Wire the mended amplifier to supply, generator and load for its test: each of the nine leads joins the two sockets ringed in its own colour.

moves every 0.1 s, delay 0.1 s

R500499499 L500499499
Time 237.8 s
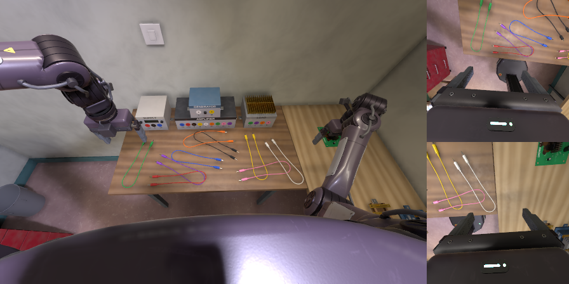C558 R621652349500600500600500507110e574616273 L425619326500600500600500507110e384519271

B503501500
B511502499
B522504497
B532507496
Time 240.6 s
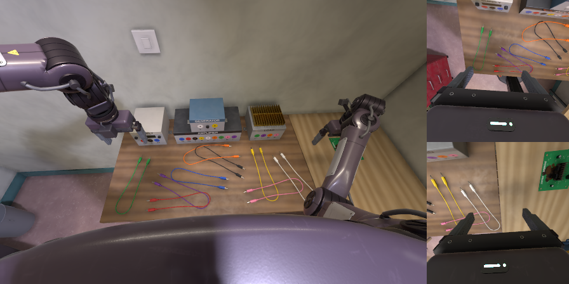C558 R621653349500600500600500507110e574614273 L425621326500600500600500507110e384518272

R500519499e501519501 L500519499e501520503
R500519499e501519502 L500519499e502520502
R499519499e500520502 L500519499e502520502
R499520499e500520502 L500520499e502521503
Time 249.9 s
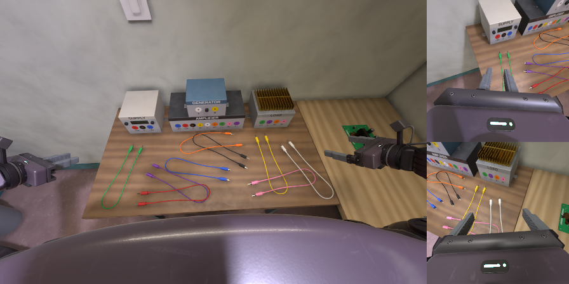C558 R606624329465570562587500549110e623518234 L382624313526570567593500464026e390587199

hold
R490501499500499500460
R478503499500498499460
R467505499499497499460
R460507499498496499500
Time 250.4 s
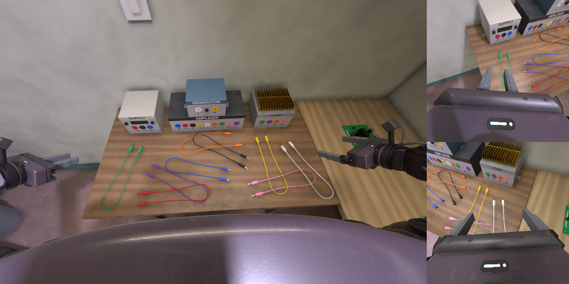C558 R600625329464570562586500551110e623519235 L381624313526570567593500464026e390587199

R454508499498495499500
R450509498498495499460
R450509499498494499460
R450508499498494499460
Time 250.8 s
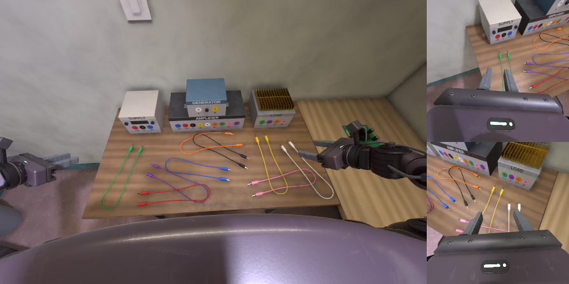C558 R579629328461573557582500557070e626524239 L382624313526570567593500464026e390587199

R449508499498494499460
R449509499498494498461
R450509499498495498500
R450508499499495499500
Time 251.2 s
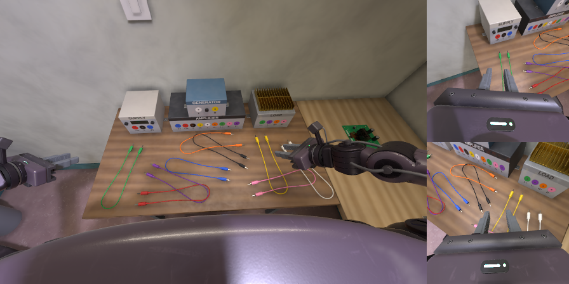C558 R557634328458575551577500564030e629537247 L382624313526570567593500464026e390587199

R450509499499494499500
R450509499498494498500
R451508500498494498500
R450508500498494498500
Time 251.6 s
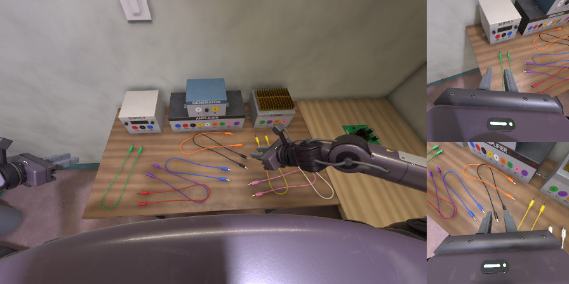C558 R534638328456578545571500571026e629559258 L382624313526570567593500464026e390587198

R450508499498495499500
R450509499499495499500
R450509498499494498500e465539534
R450508498498494498500e461534535
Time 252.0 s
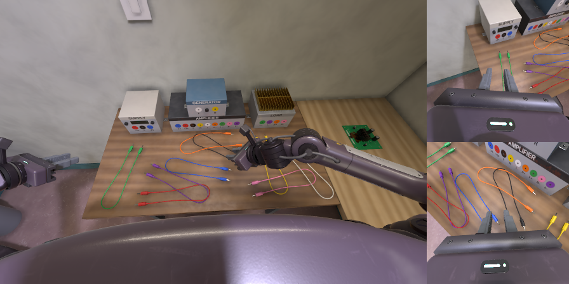C558 R512642327454580539565500576026e618581271 L382624313526570567593500464026e391587198

R450508499498494498500e458529533
R450509499499494498500
R450508499499495499500
R451508499499495499500
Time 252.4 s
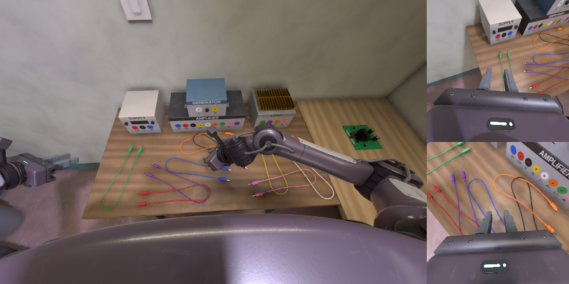C558 R489646327453582533557499582026e599595285 L382624313526570567593500464026e391587198

R451508499499494498500
R451508499499494498500
R451508499498494498500e451504518
R452508499499495498500e451500516
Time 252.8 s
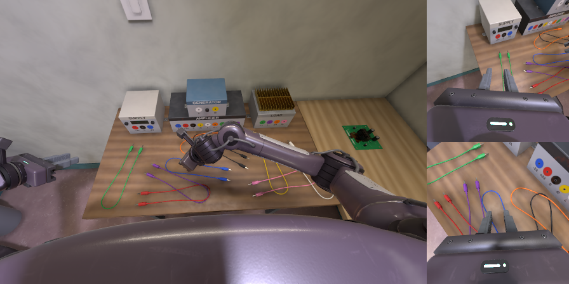C558 R467650326453584527550500587026e578601293 L382624313526570567593500464026e391587198

R452509499499495498500
R453509499499495499500
R458510499499495499500
R465513499500496499500
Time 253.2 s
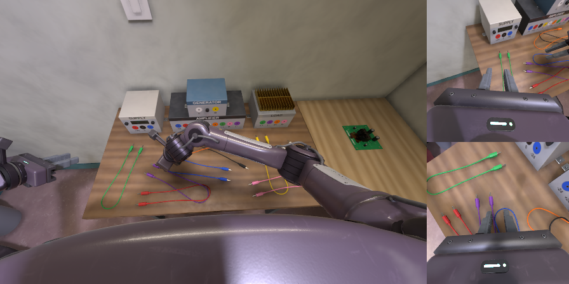C558 R446655326454586522543500590026e556601298 L382624313526570567593500464026e391587198

R477516499500497499500
R488517500500498500500
R496511500
hold
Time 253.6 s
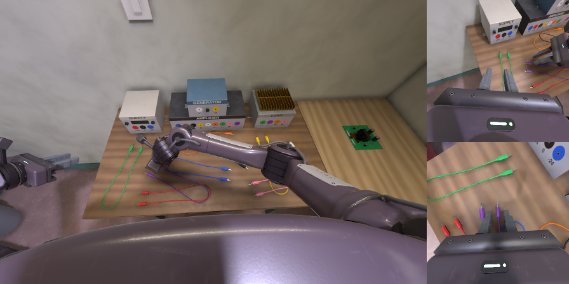C558 R436662326454587520539500592026e545600298 L382624313526570567593500464026e392587198

hold
hold
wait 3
R502499499
hold
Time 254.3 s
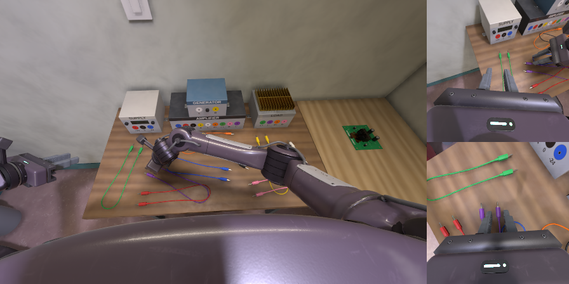C558 R436662326454587520539500592026e544600298 L382624313526570567593500464026e391587198

hold
hold
R499506500
R497513501
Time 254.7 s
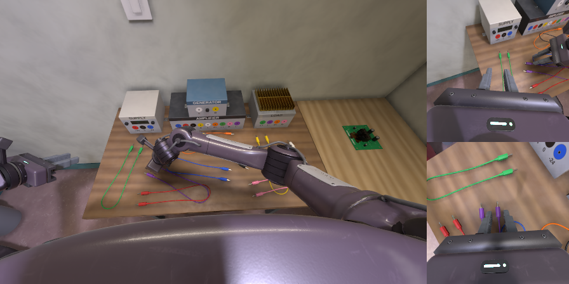C558 R436663326454587520539500592026e545600298 L382624313526570567593500464026e391587198

R497516500
R499516500
R500513499
R501509499
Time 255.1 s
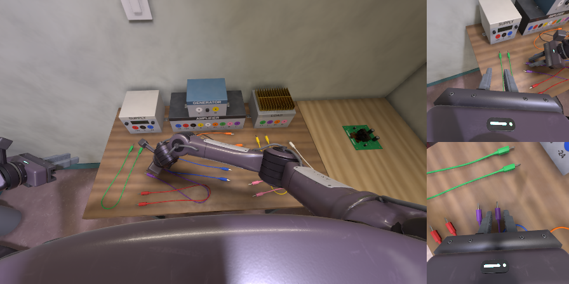C558 R435670327454587520539500592026e543601297 L382624313526570567593500464026e392587198

R501505499
hold
hold
R501499500500500500474
hold
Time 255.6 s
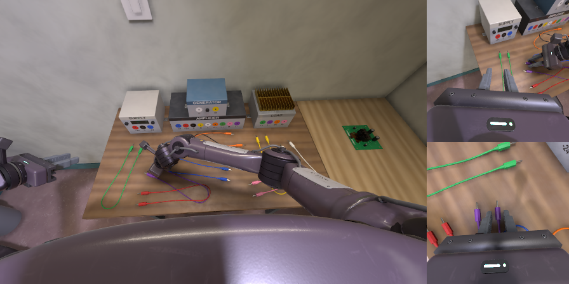C558 R435672327454587520539500592026e542601296 L382624313526570567593500464026e391587198

R501499499
hold
hold
hold
